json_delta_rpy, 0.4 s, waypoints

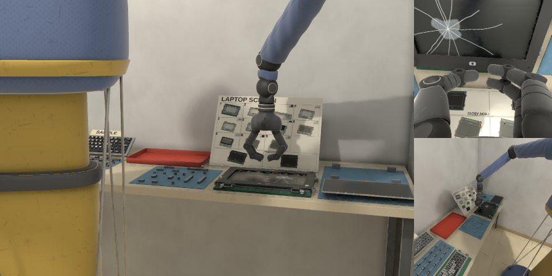R 583 -689 46, 0 1 -100, 40 92 1, 15, tips 0 -19 159, 15 18 160, -15 18 160. Base. Camera -1107 -268 442, 98 -12 -18, -12 -99 0

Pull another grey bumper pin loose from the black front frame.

{"arm": {"position": {"x": -62.6, "y": -146.5, "z": -4.9}, "rotation": {"roll": -0.2, "pitch": 0.0, "yaw": 0.0}, "thumb": {"thumb_x": 0.0, "thumb_y": 0.1, "thumb_z": 0.1}, "index": {"index_x": 0.0, "index_y": -0.4, "index_z": 0.3}, "middle": {"middle_x": 0.0, "middle_y": -0.5, "middle_z": 0.1}}, "base": {"forward": 0.0, "left": 0.3, "turn_left": 0.0}}
